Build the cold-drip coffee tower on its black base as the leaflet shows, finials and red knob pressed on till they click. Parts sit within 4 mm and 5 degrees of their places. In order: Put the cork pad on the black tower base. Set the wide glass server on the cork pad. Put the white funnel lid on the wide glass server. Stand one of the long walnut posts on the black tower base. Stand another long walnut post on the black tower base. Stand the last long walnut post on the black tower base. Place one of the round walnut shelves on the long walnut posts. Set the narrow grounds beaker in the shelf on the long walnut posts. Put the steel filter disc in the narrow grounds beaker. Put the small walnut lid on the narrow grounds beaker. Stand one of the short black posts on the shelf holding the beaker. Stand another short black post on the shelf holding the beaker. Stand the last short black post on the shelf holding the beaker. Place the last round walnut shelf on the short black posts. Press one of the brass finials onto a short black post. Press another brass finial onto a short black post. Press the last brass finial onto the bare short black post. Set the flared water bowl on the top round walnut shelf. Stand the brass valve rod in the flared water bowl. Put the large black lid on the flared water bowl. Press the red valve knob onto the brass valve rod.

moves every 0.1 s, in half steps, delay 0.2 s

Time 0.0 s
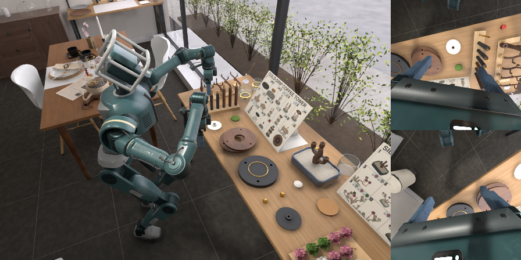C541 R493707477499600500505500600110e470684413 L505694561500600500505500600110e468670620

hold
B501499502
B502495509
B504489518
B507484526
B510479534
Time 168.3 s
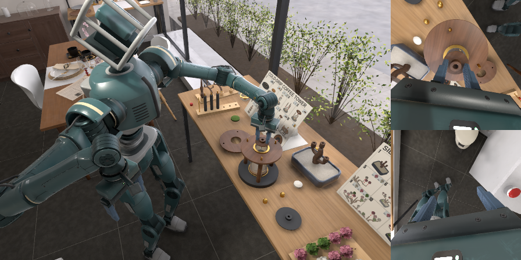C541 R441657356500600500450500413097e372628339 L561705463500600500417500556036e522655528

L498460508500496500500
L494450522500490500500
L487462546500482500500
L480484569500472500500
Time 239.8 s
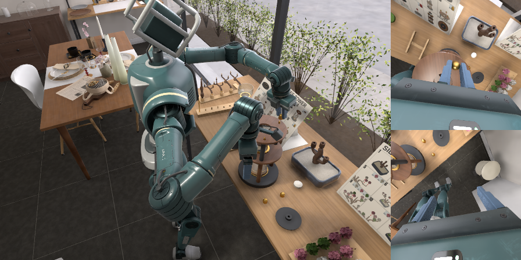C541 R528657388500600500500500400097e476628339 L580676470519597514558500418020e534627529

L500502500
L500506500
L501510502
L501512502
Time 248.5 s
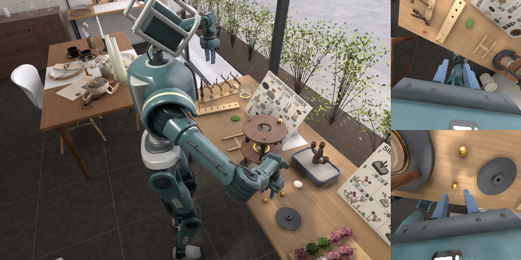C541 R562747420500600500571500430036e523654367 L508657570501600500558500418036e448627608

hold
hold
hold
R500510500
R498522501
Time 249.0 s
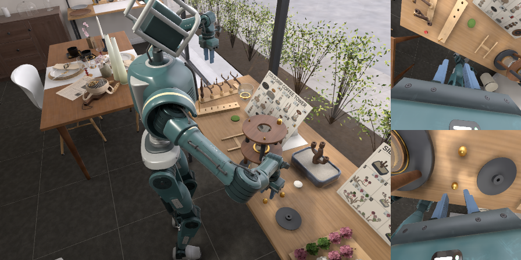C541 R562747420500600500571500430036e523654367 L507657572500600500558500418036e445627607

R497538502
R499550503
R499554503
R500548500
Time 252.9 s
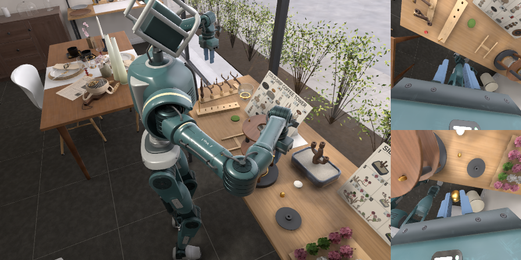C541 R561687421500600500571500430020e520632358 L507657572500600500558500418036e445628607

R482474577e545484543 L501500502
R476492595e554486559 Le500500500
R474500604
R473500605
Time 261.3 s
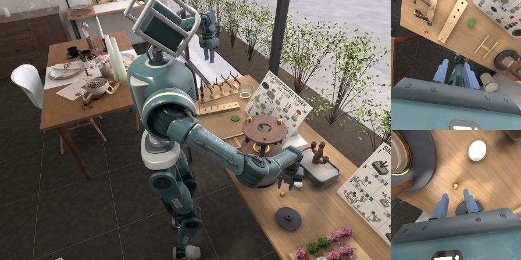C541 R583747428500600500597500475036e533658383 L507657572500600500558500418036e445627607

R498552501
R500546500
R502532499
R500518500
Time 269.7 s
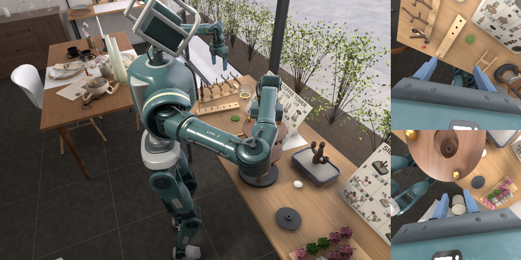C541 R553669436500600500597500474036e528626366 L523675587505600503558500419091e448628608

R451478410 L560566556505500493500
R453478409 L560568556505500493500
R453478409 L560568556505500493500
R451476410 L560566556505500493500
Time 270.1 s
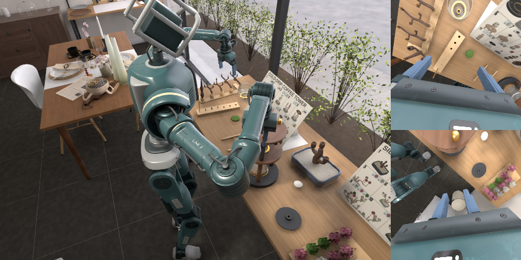C541 R543664417501600500597500474036e510626351 L536690599509599507558500419110e456630608

R454478416 L561566555505500493500
R458482423 L561568555505500493500
R469486442 L561568555505500493500e561522486
R481490463 L560566556505500493500
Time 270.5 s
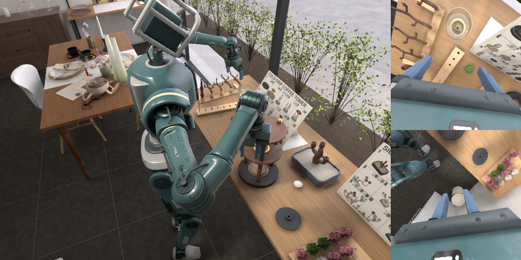C541 R533659397501600500597499474036e487627341 L549705611514599510558500419110e467635607

R492496482 L559562554505500493500
L553558548506500494500
L541542536504500495500
L526526522502500496500
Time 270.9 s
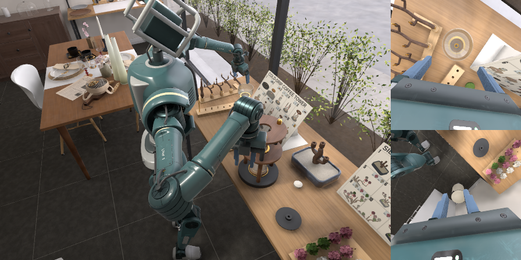C541 R528657388500600500597500475036e476628339 L561719623518597513558500419110e481641603

R500500500 L513512511
hold
L500500500
hold
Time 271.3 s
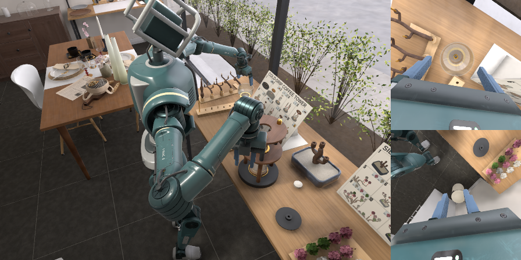C541 R528657388500600500597500475036e476628339 L568726629520597515558500419110e489646599

hold
L502508499
L506520499
L511538499
L511550499
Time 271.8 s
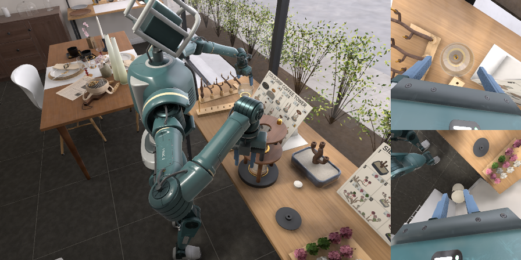C541 R528657388500600500597500474036e476628339 L568727629521597515558500419110e489646599

L506554499
L502548499
L500534500
L500518500
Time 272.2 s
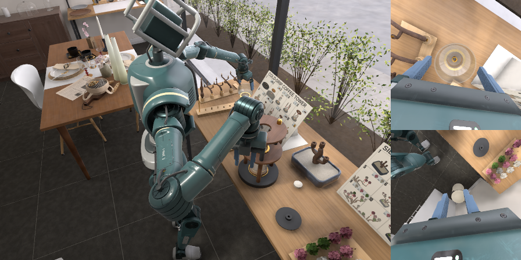C541 R528657388500600500597500474036e476628339 L569736629520597515558500419110e494652594

hold
L500502500
hold
hold
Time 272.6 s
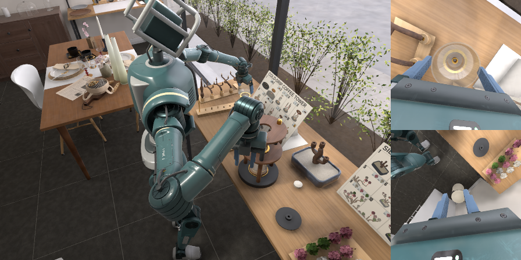C541 R528657388500600500597500474036e476628339 L569741629521597515558500419110e496655592

L500500500500500500490
hold
hold
hold
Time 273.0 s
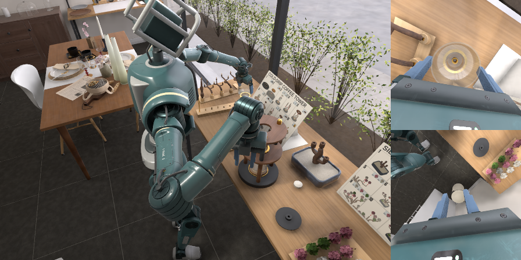C541 R528657388500600500597500474036e476628339 L569742629521597515558500419105e496655592

hold
L500498500500500500492
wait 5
L503496501
hold
L500498500
hold
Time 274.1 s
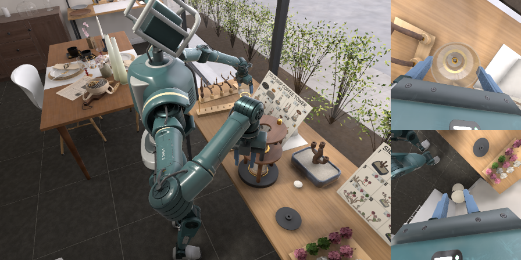C541 R528657388500600500597500474036e476628339 L569741629521597515558500419105e496655592

L498498501
L500490500
L501480497
L497462490
L494446481
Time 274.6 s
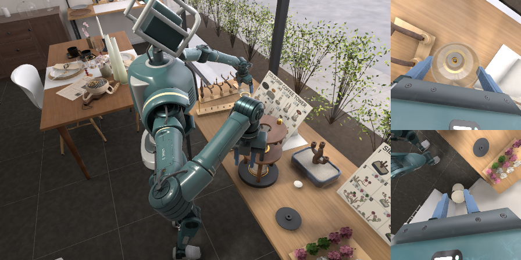C541 R528657388500600500597500474036e476628339 L569741629521597515558500419105e496654592

L489432460499502498500
L483426438
L481424426500502500500
L480424421500504500500
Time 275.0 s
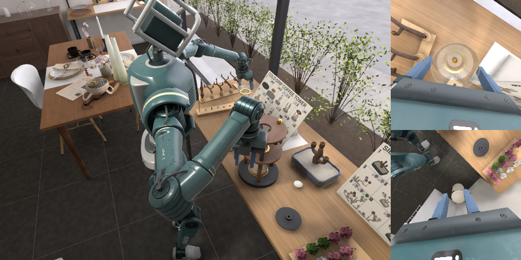C541 R528657388500600500597500474036e476628339 L568730624521597515558500418105e489647599

L482426420
L482428420498502501500
L481426419498504501500
L479426420
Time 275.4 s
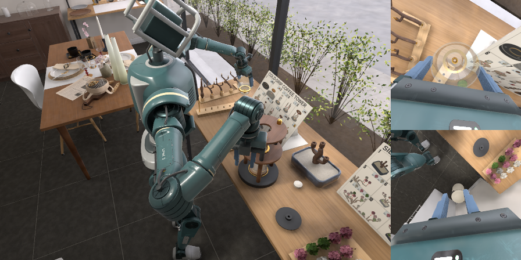C541 R528657388500600500597500474036e476628339 L564714608522596515556500417105e479639604

L479426420
L481426419500502500500e499478503
L481426419500504500500
L481426419498504501500
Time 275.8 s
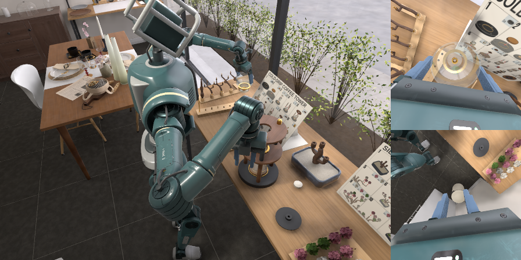C541 R528657388500600500597500474036e476628340 L559698590522597514555500416105e476635606

L481426419498504501500
L481426419
L482426420500502500500
L481426419498504501500
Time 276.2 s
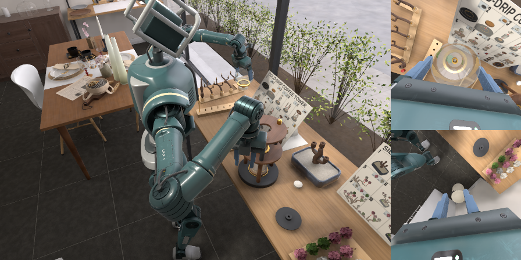C541 R528657388500600500597500474036e476628340 L555682573522597514552500415105e478631605

L483428418498504501500
L486434416e553472476
L494450409500504500500e565470465
L504468403e573478458
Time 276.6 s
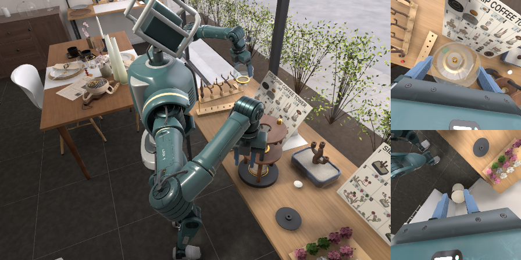C541 R528657388500600500597500474036e476628340 L551666556522597513551500414105e487627602

L512484396498504501500e579482445
L517494393e581484436
L518498391499504498500e577484429
L518498391499504498500e568468422
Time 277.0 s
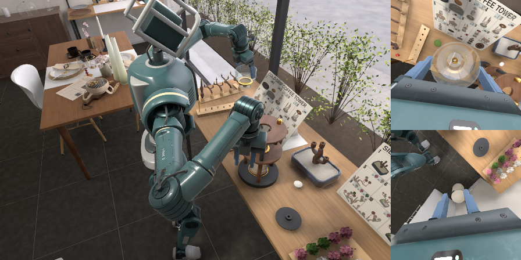C541 R528657388500600500597500474036e476628340 L551658535522597513549500413105e502621593

L518498391e561464417
L519498392500504500500
L518498391
L519498392497504499500
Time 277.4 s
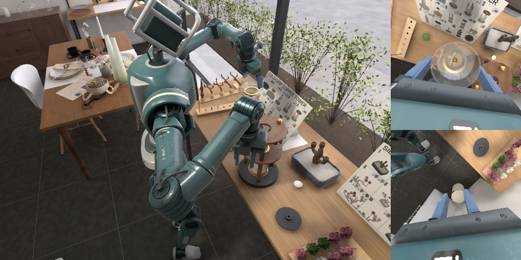C541 R528657388500600500597500474036e476628340 L555658511523597512547500412105e518616576

L519498392
L517498393
L517498396500504500500
L517498405
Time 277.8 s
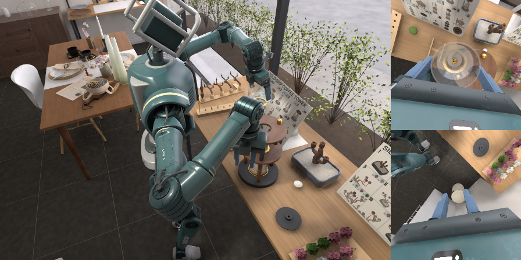C541 R528657388500600500597500474036e476628340 L560658488523597512545500411105e529614555

L512498429
L509498456499502498500
L505498481
hold
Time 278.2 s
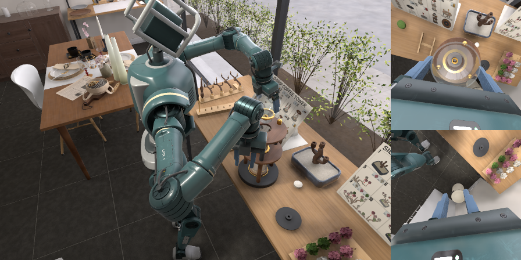C541 R528657388500600500597500474036e476628340 L563659467523597512543501410105e532613535

hold
hold
hold
hold
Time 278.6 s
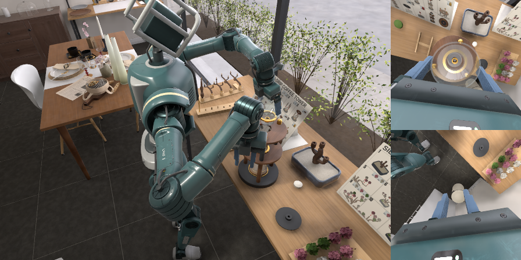C541 R528657388500600500597500474036e476628340 L563659465523597511543500410105e532613533

hold
L500500500
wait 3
L497504499
L494512497
L491520496
L490526494
L493526495
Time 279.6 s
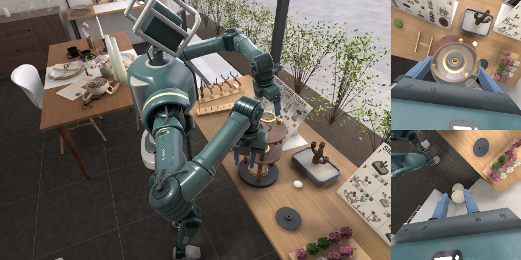C541 R528657388500600500597500474036e476628340 L563660465523597511543500410105e533614533

L496520498
L500512500
L500506500
L500502500
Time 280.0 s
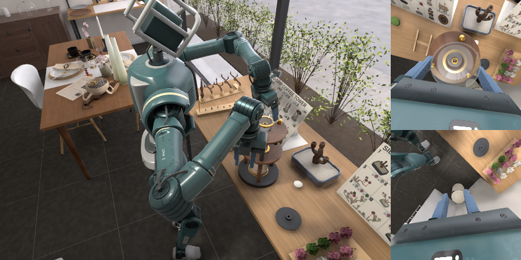C541 R528657388500600500597500474036e476628340 L561666464523597511543500410105e533616532

hold
hold
L500504500
L500510500
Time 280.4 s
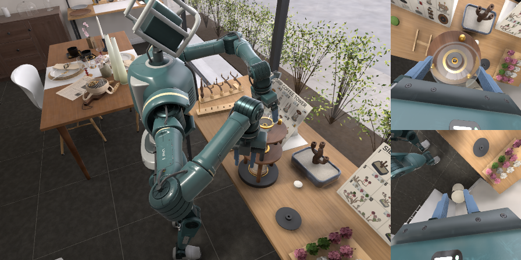C541 R528657388500600500597500474036e476628340 L561667464523597511543500410105e533617532

L500516500
L500520500
L500520500
L499516498
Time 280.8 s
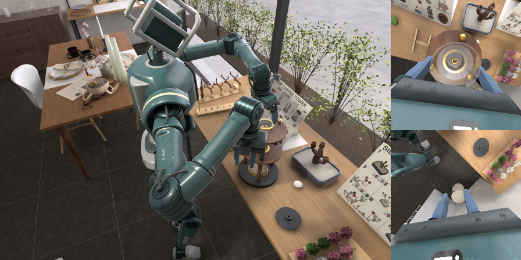C541 R528657388500600500597500474036e476628340 L562669464523597511543500410105e533618532

L499510498
L500506500
hold
hold
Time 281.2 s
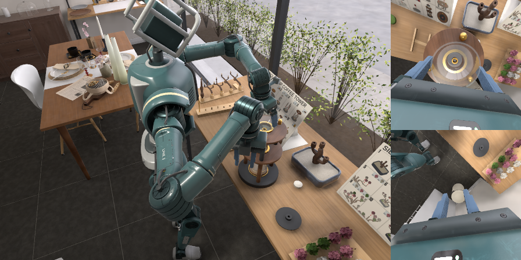C541 R528657388500600500597500474036e476628340 L562673464523597511543500410105e534620532

L500500500
L500502500500500500514
hold
hold
hold
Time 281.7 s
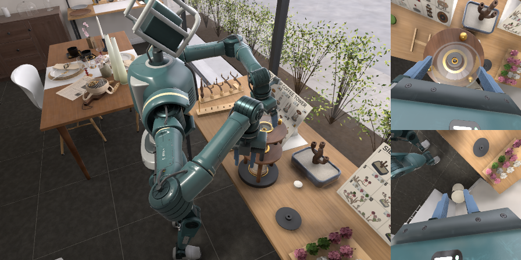C541 R528657388500600500597500474036e476628340 L562673464523597511543500410110e534620532

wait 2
L500490500
L498476501
L498456504
L493444508498504501460
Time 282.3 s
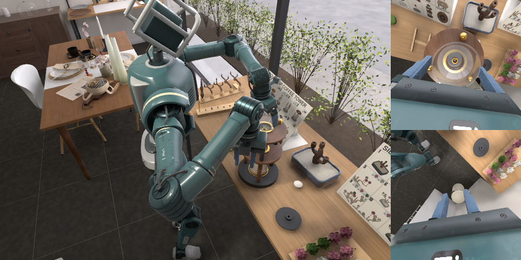C541 R528657388500600500597500474036e476628340 L562672464523597511543500410110e534620532

L485446527498510504460
L474460547496518509460
L462478566496526514460
L454494577497532515460
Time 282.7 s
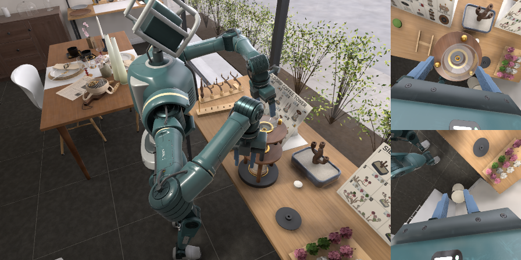C541 R528657388500600500597500474036e476628340 L559661468522597509538500407095e533615536

L451502583497534515460
L449504584498534517460
L447504585499532519460
L448506587501530518468
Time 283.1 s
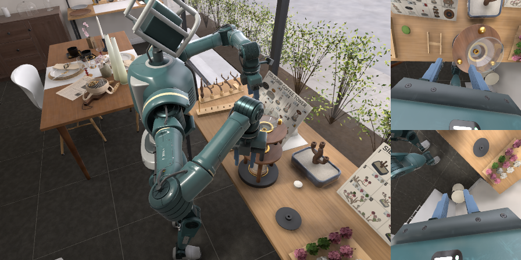C541 R528657388500600500597500474036e476628340 L549659484512599501515500401059e529616555

L450516586501524513500
L450528586500518509500
L452542585501510506500
L454552584
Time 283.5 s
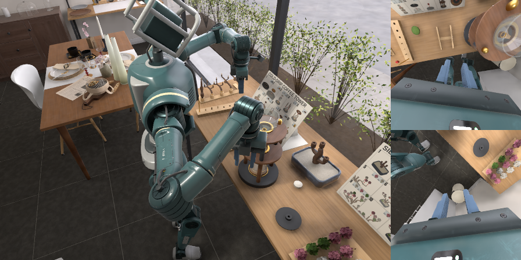C541 R528657388500600500597500474036e476628340 L538661503502600499495499400023e521621574

L454554584
L454554584
L455554583
L455554583
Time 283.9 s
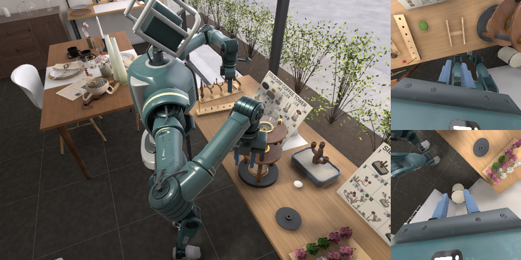C541 R528657388500600500597500474036e476628340 L528672522500600499492499400023e505628591

L455554583
L453554582503500501500
L453552582
L455552583
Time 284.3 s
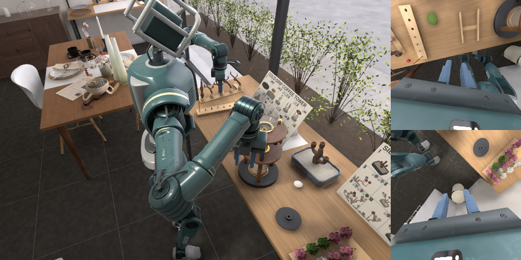C541 R528657388500600500597500474036e476628340 L518684540500600499492499400023e482633604

L455552583
L455552583
L455552583
L455552583e413474485
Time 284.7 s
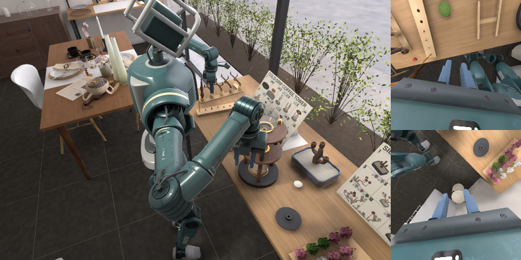C541 R528657388500600500597500474036e476628339 L508696558500600500492500400023e455631608

L454552584e425476481
L455552583e436478481
L456550580
L461546573
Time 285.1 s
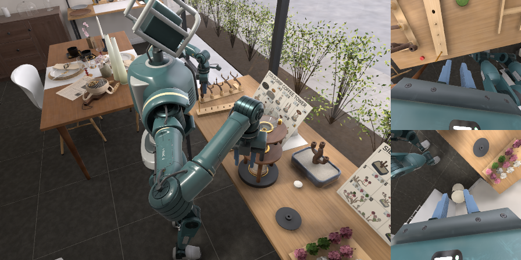C541 R528657388500600500597500474036e476628339 L498708576500600500492500400023e435625605

L472534555
L480522534
L491510517
L498502504501500502500
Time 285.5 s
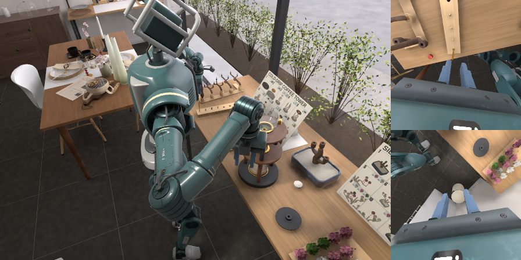C541 R528657388500600500597500474036e476628340 L490717590500600500492500400023e427621602

L500500500
hold
hold
L498506501
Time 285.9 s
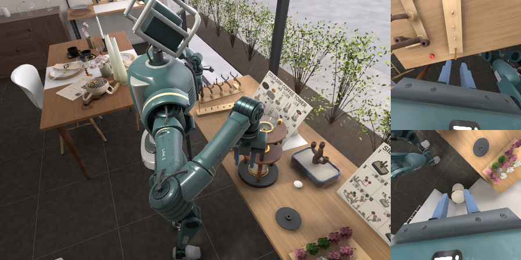C541 R528657388500600500597500474036e476628340 L489718591500600500492500400023e427620602

L498516501
L497530502
L497540502
L497548499
L497552499
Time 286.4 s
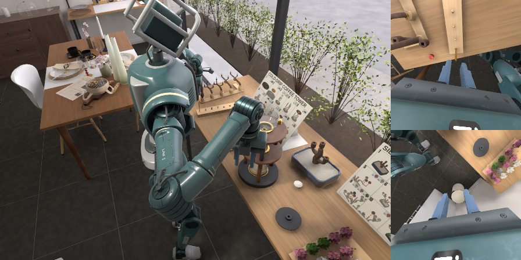C541 R528657388500600500597500474036e476628340 L489721592500600500492500400023e429621603

L500548500
L500538500
L500524500
L500512500
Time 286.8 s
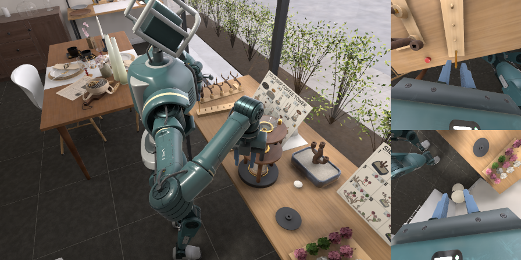C541 R528657388500600500597500474036e476628340 L488732592500600500492500400023e436624605

hold
hold
L500500500
hold
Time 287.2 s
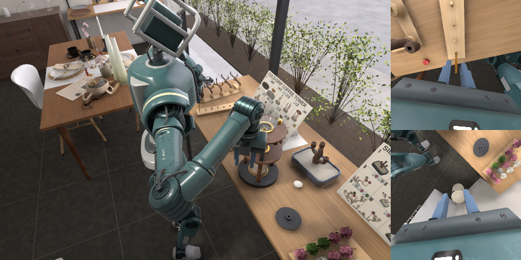C541 R528657388500600500597500474036e476628340 L488736592500600500492500400023e438626606

L500500500499500498478
hold
hold
hold
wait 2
